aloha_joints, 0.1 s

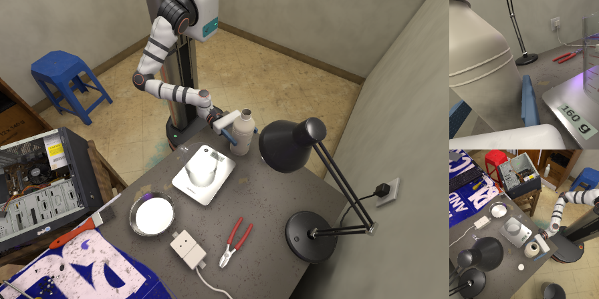R joints -19 46 118 134 40 89, 485 -358 848, 94 -34 0, -34 -94 0, 96. Torso joints 686. Camera 669 -783 1515, -25 47 -84, 84 54 5
[-0.335, 0.808, 2.056, 2.341, 0.693, 1.546, 1.00, 0.686]

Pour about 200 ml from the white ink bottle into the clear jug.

[-0.333, 0.805, 2.054, 2.341, 0.690, 1.545, 0.61, 0.686]
